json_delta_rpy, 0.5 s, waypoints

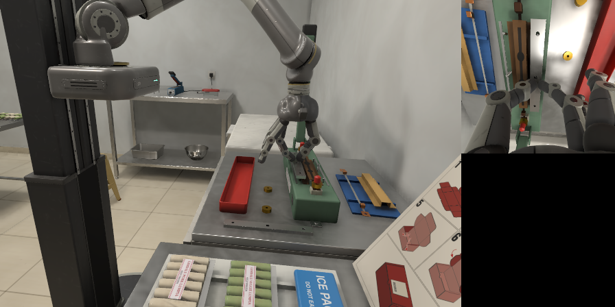R 608 17 105, 5 0 -100, -100 1 -5, 1, tips 0 -15 176, 30 98 175, 0 9 178, -30 93 177. Base. Camera 499 -794 366, -10 94 -32, 99 11 3

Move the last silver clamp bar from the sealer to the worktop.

{"arm": {"position": {"x": 0.0, "y": 0.0, "z": 24.0}, "grip": 0.00, "thumb": {"thumb_x": 0.0, "thumb_y": 22.0, "thumb_z": -11.0}, "index": {"index_x": 0.0, "index_y": -4.5, "index_z": 2.0}, "middle": {"middle_x": 0.0, "middle_y": -29.4, "middle_z": -17.0}, "ring": {"ring_x": 0.0, "ring_y": -0.2, "ring_z": 0.0}}, "base": {"forward": -0.1, "left": 0.0, "turn_left": -0.1}}
